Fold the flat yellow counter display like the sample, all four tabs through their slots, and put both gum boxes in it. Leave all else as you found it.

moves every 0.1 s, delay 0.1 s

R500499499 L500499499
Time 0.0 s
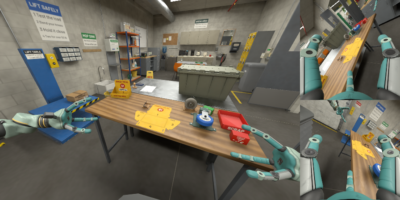C528 R582577308410507544544502590142t500418647i571541647m429541647e645544218 L429569347596507529526524406142t500582647i571459647m429459647e360544264 E513527

hold
hold
hold
R500498498
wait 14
R500497499 L500496498
R500491499e500492502 L500491498e500494501
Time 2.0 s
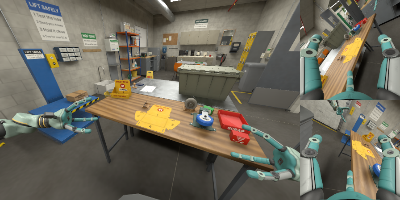C528 R582577307410507544544502590142t500418647i571541647m429541647e645544218 L429569347596507529526524406142t500582647i571459647m429459647e360544264 E513527

R500483499e500484502 L500483498e500486501
R500474498e500475501 L500475499e500478501
R500468498e500471500 L500468499e500473501
R500466498e500469500 L500466499e500471501
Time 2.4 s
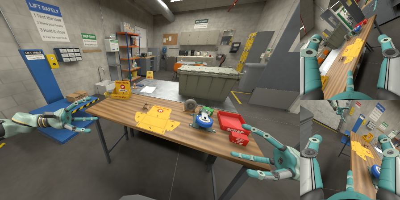C528 R582576308410507544544502590142t500418647i571541647m429541647e645544218 L429569347596507529526524406142t500582647i571459647m429459647e360544264 E513527

R500466499e500469501 L500466499e500471500
R500468498e500469502 L500468498e500471501
R500469499e500469502 L500469498e500472501
R500470498e500470502 L500470498e500472501
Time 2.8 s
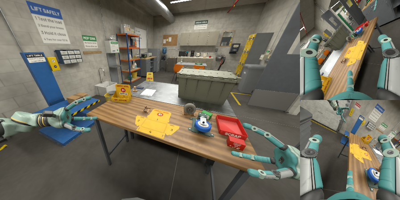C527 R582575308410507544544502590142t500418647i571541647m429541647e644542217 L429567347596507529526524406142t500582647i571459647m429459647e360542264 E513527

R500470498e500470502 L500470499e500473501
R501471498e500470502 L500471499e500473502
R500472498e500470503 L500472499e500474502
R500477499e500471504 L500477499e500476502
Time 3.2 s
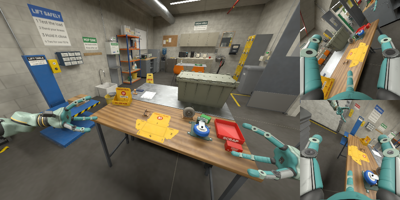C527 R582575307410507544544502590142t500418647i571541647m429541647e644544217 L429567347596507529526524406142t500582647i571459647m429459647e360544264 E513527

R500484499e500479504 L500484499e500484502
hold
hold
hold
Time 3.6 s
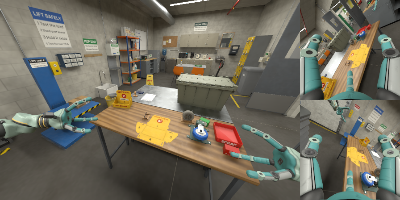C527 R582577307410507544544502590142t500418647i571541647m429541647e645544218 L429569347596507529526524406142t500582647i571459647m429459647e360544264 E513527

L500498498
hold
hold
hold
B505504504
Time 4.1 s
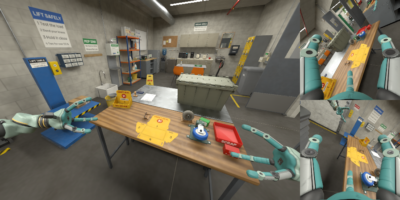C527 R582577308410507544544502590142t500418647i571541647m429541647e644544218 L429569347596507529526524406142t500582647i571459647m429459647e360544264 E513527

B515510511
B527518520
B537525527
B545531534
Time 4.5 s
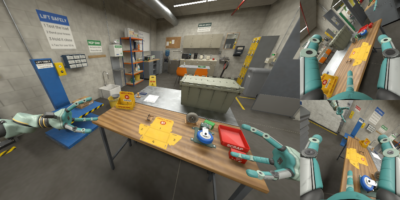C527 R582577309410507544544502590142t500418647i571541647m429541647e644544218 L429568348596507529526524407142t500582647i571459647m429459647e360545266 E513527

B551536539
B555539542
B557541543
B557541543
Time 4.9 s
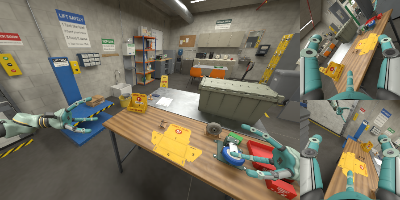C528 R582577308410507544544502590142t500418647i571541647m429541647e645543213 L429569347596507529526523406142t500582647i571459647m429459647e361544263 E513527

B554539541
B549534537
B541529532
B532522525
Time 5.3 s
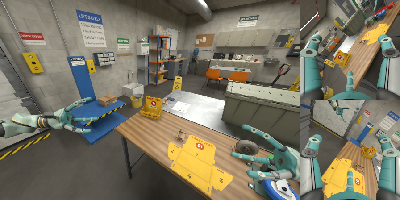C528 R582577307410507544544502590142t500418647i571541647m429541647e646544212 L429569346596507529526523406142t500582647i571459647m429459647e362544261 E513527

B522515517
B511507508
hold
hold
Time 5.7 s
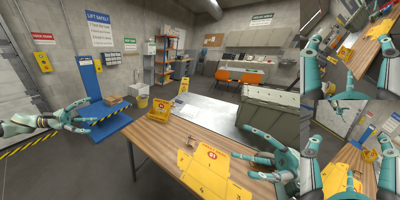C528 R582577306410507544544502590142t500418647i571541647m429541647e645544216 L430569346596507529526523406142t500582647i571459647m429459647e360543262 E513527

hold
hold
hold
hold
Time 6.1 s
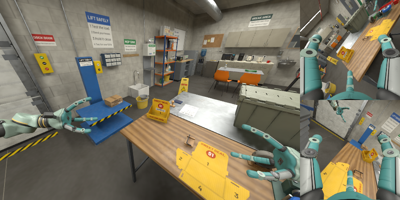C527 R582577308410507544544502590142t500418647i571541647m429541647e644544219 L429569347596507529526524407142t500582647i571459647m429459647e359544264 E513527

hold
hold
hold
hold
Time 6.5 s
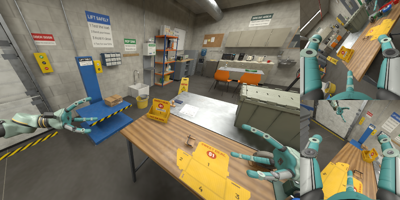C528 R582577307410507544544502590142t500418647i571541647m429541647e645544218 L429569347596507529526524406142t500582647i571459647m429459647e360544264 E513527

hold
hold
E495502
E476508
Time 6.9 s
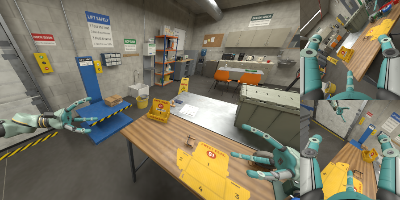C528 R582577308410507544544502590142t500418647i571541647m429541647e645544218 L429569347596507529526524406142t500582647i571459647m429459647e360544264 E513527

E446519
E410531
E379541
E359548
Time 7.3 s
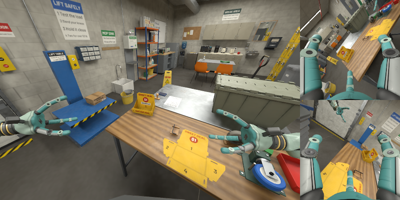C533 R556575328402507517517502598142t500418647i571541647m429541647e641541260 L399567324584507554551524417142t500582647i571459647m429459647e355542224 E496533

E353550
E363547
E387538
E423526
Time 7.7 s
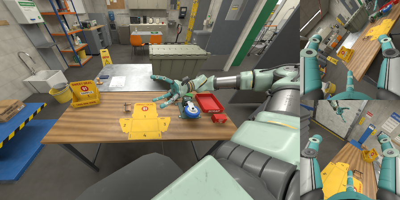C543 R501571345406507467467502594142t500418647i571541647m429541647e608538326 L365563265547507588585524453142t500582647i571459647m429459647e375538157 E467543

hold
hold
hold
hold
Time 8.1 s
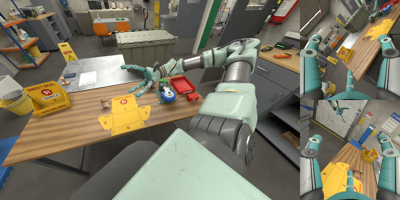C547 R478570344414507449449502586142t500418647i571541647m429541647e587537347 L361562238528507596593524471142t500582647i571459647m429459647e393537134 E456547

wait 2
R502499499t500501500i499500500m501500500 Lt500499500i499501500m501501500
R506502501501501501500t500509500i492496500m508496500 L503503502501501499500t500491500i492505500m508505500
R511506504501502502500t500512500i490494500m510494500 L504508505501502499500t500488500i490506500m510506500
R519513510503503505500t500511500i491494500m509494500 L508516512503504497500t500489500i490505500m510505500
R527520516504505507500t500508499i491495499m509495499 L511522518504505496500t500492500i490505500m509505500
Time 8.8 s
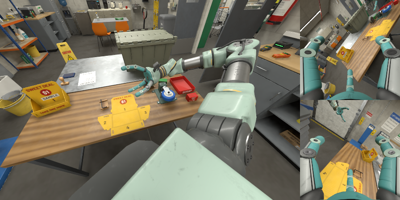C547 R479570344414507449449501586131t500426647i563537647m437537647e588538347 L362563238529506595593523470131t500574647i564463647m436463647e392538134 E455547

R535528523507508510500t500506500i491495500m509495500 L517528525506508495500t500494500i490505500m510505500
R538534528509510511500t500505500i491495500m509495500 L522532530507510496500t500495500i491506500m510506500
R535535534512511511500t500506500i490494500m510494500 L529534534508512497500t500495500i491506500m509506500
R529533537514510509500t500507500i490494500m510494500 L533532537508513498500t500493500i490506500m510506500
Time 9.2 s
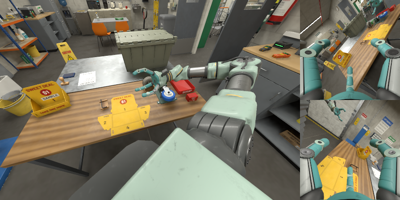C547 R488579351410501457457491590108t500436647i553531647m447531647e597555340 L366572246537499593591520464107t500564647i552470647m448470647e388553138 E455547

R517525539517508506500t500508500i490494500m510494500e497528497 L535528538508513500500t500492500i490506500m510506500
R507519538518506504500t500508500i490494498m510494498 L535525538507514501500t500491500i490506498m510506498
R496511537520502501500t500508500i490494494m510494494e482533507 L535521539507513504500t500492500i490506493m510506493
R488507535520499498500t500508500i490494490m510494490e474533512 L536518540506514506500t500492500i490506489m510506489
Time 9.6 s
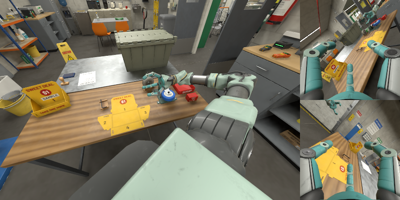C547 R495589365406500466467471590083t500445647i541523646m459523646e598567337 L378582258550490586585523453083t500555647i540477646m460477646e384573148 E455547

R480502533520496495500t500509499i489494488m511494488e465531518 L537516542505513509500t500492499i491505488m509505488
R473498531519494492500t500512493i496498494m504498494e456524525 L537514544503513510500t500489493i496502494m504502494
R468495527519492489500t500512490i497498496m503498496 L537513547502513512500t500488490i497501496m503501496
R465493522517491487500t500512488i498499498m502499498 L537511549501513513500t500488488
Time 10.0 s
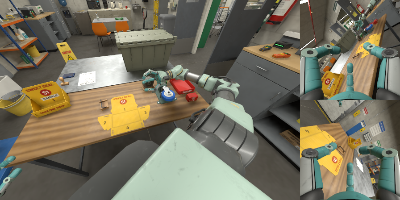C547 R489591377408513463461452579054t500460643i528516635m472516635e584579344 L392588274565491575573534441055t500541643i529484634m471484634e380588167 E455547

R464493517516490484500t500510495 L536510551501512515500t500491496i496502498m504502498
R465494513514490482500t500507501i490494495m510494495 L536509551500511516500t500492501i489506495m511506495
R467496511513491480500t500497503i499499500m501499500 L536508551499511516500t500503503i501500500m499500500
R468500509512492479500t500499497 L537508550498511517500t500501496
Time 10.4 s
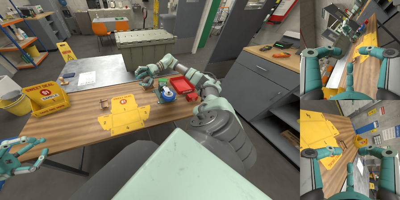C547 R479591382416533457446448566041t500471636i524514632m476514632e572577352 L403592288575500566559545433041t500530637i524486631m476486631e378590181 E455547

R470504507511493479500t500500495 L537509550497510517500t500502496
R471509506511494479500t500504497i494497497m506497497 L538511548496510518500
R474513505511494478500t500499500i501501500m499501500 L539514546495510518500t500500499
R476517504511495478500t500500499 L540516543494511518500
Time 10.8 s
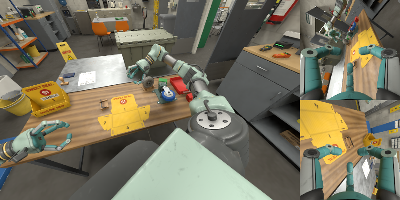C547 R469593385431557456429455554040t500470633i524513632m476513632e556571359 L415596305581517556541553425047t500532634i527484632m473485632e376588201 E455547

R479520503511495478500t500500499 L541519540494511517500
R481523503512495479500 L542522537493511517500t500500499
R484525504512494479500 L542525532492511516500
R486525504513494479500 L542527528491512517500
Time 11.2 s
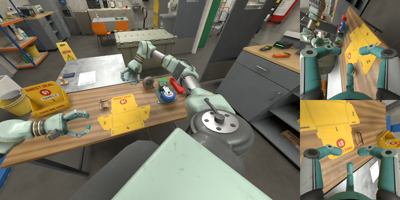C547 R462601387450577461416469544042t500471632i525515632m475515632e542565362 L429603319583536543520553418047t500532633i527484632m473484632e377583222 E455547

R489525505513493479500 L541528523491511516500
R492523506513493480500 L539530520491511515500
R495522507513493480500 L536531516491509513500
R497521508514493481500 L532533513493508512500
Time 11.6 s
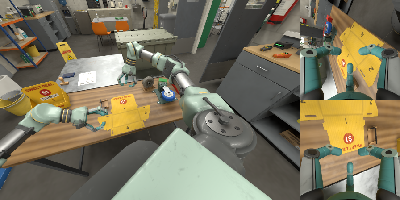C547 R458610390474592470407484534042t500471632i525515632m475515632e529561362 L443614327579555528499546411047t500532632i527484632m473484632e384577241 E455547

R498521508513493482500 L527534509494506509500
R499522508512494485500 L522535506496504507500
R500526505509495488500 L517534503
R500532503507497492500 L512531502499501502500
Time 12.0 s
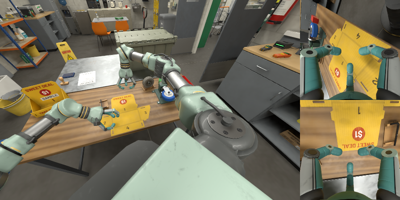C547 R458618393495598482403500525042t500471632i525515632m475515632e517559361 L452626331574565517487538409047t500532632i527484632m473484632e392577253 E455547

R501535501504498495500 L508527500
R501535499 L506521499
R501528499 L503515499
R500521498 L502509499
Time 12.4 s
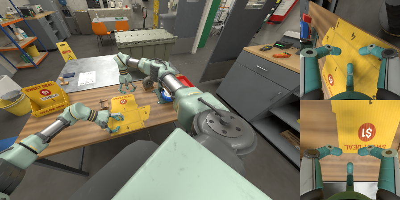C547 R459629395504599488403506523042t500471632i525515632m475515632e513563359 L456636332573567515485537408047t500532632i527484632m473484632e397582255 E455547

R500512498 L501509499
L501509499
R500502499 Lt500501502
hold
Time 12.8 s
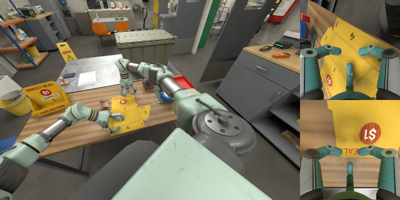C547 R458635396504599488403506522042t500471632i525515632m475515632e511567359 L455636333573567514485535408046t500531631i527484632m473483632e398582257 E455547

hold
Lt500502502m499502501
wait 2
R501498499 Lm498502501
R501497498
Lm498503501
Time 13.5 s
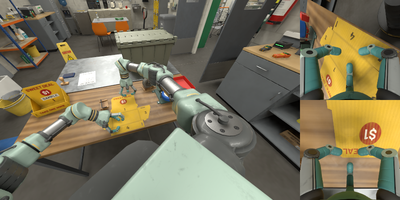C547 R458636396504599488403506522042t500471632i525515632m475515632e511567359 L455636333572568514485535407046t500531632i527484632m474483632e398582257 E455547

hold
Lt500502501
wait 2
R498503500
R497506501 Lt500502502m498502501
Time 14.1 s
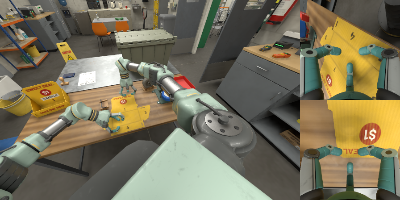C547 R458635395503599488403506523042t500471632i525515632m475515632e511567359 L455636333572568514485535407047t500532632i527484632m473484633e398582257 E455547

R497510500
R498511500 Lm497502500
R500510499
R500507498 Lt500501501
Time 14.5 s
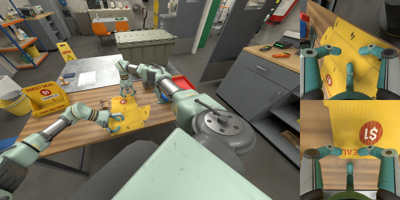C547 R457638396504599488403506522042t500471632i525515632m475515632e509568358 L455636333572568514485535408047t500532633i527484632m473484633e398582257 E455547

R502503496
R502500493 Lm497503501
R503499491 Lt500500502
R503499490
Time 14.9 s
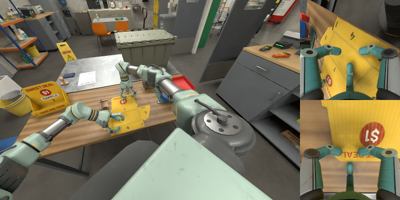C547 R458640395504599488403506522042t500471632i525515632m475515632e509569358 L455636333572568514485535408047t500532633i527484632m473484633e398582257 E455547

R503499492
Lt500500501
R501498496m503498499
R501496498m504497499 Lm497503500
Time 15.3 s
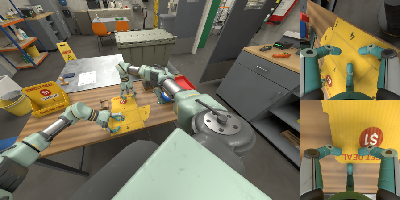C547 R458640393503599489403506523045t500471632i525515632m471517633e513570358 L455636333572568514485535408047t500532634i527484632m473484633e398581257 E455547

R500494498m505496498 Lt500499501
R500493498m506496498
R501491498m507495498
R501488497 L502509498503500499500
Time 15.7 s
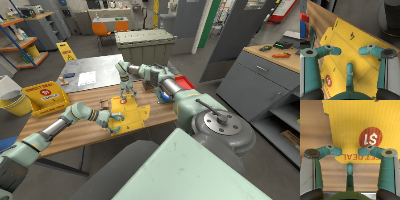C547 R458638393503599489403506522045t500471632i525515632m471517634e513569359 L455636333572568514485535408047t500531634i527484632m473484633e398581257 E455547

R501482496m508495497
R501477494m508495497 Lm496503500
R502472492m509495496
R503468490
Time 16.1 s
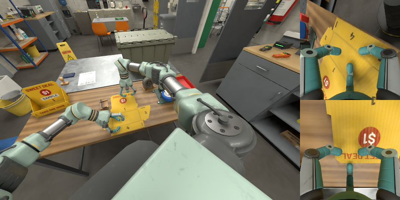C547 R459631392503599489403506523044t500471632i525515632m472516634e516565360 L456636332572568513484535408047t500531634i527484632m473484632e398581257 E455547

R504466487 L501509499
R504464483498499499500m510495496 Lm496504501
R506463480497499499500
R506463476495500499500
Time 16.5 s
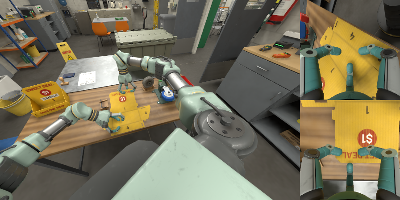C547 R460621389503599489403506522043t500471632i525515632m473515633e519561361 L455636332572568513484535408047t500531634i527484632m473484632e398581257 E455547

R508465473494500498500m510496496
R508467470493500498500
R509470467494500498500
R510473465494500498500m505498499
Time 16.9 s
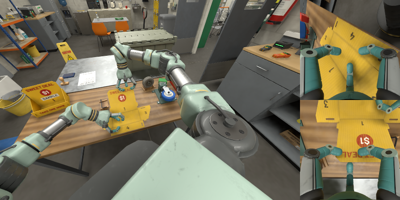C547 R462609382505599484403508522040t500471632i525515632m478512629e523554363 L455636332572568513484535408047t500531634i527484632m473484633e398581257 E455547

R511476463494500498500m503500501
R511479462494499497500m501501503
R511483461495500498500m499502504
R512486459496500498500m497503504
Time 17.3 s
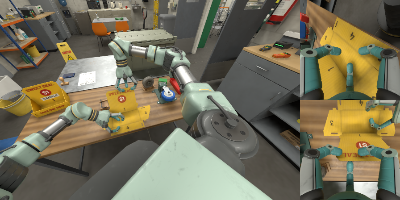C547 R465601370506597479403511521037t500471632i525515632m481511629e528551364 L455636333572568513484535408047t500531634i527484632m473484633e398581257 E455547

R512491459497500499500m496504504
R512495461m495504504
R510498465m494504504
R509501471m494505504 Lt500500501
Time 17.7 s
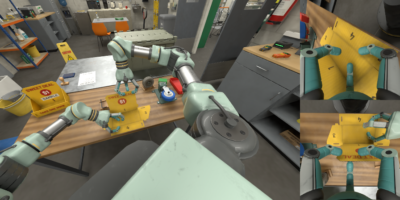C547 R469598358507597477403512521039t500471632i525515632m479512630e533551364 L455636333572568513484535408047t500531634i527484632m473484633e398581258 E455547

R505504482m493505504
R502508492m493505504
R500515499m492506505
R500524501500500500500
